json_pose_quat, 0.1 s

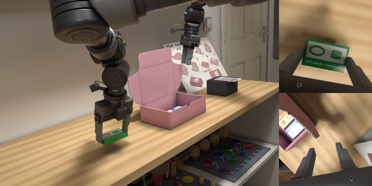R 649 -189 197, 12 21 -97, 87 -49 0, 44. L 549 340 58, 30 -2 -95, -7 -100 0, 88. Base. Camera -101 793 384, 72 -65 -25, -68 -72 -9
{"right": {"position": [0.649, -0.189, 0.197], "rotation": [0.060, -0.856, -0.502, -0.105], "gripper": 0.044}, "left": {"position": [0.549, 0.340, 0.058], "rotation": [0.004, 0.988, -0.037, 0.153], "gripper": 0.088}, "base": [0.000, 0.000, 0.000]}

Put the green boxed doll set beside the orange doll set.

{"right": {"position": [0.650, -0.189, 0.197]}, "left": {"position": [0.548, 0.312, 0.072], "rotation": [0.017, 0.981, -0.126, 0.147], "gripper": 0.087}}
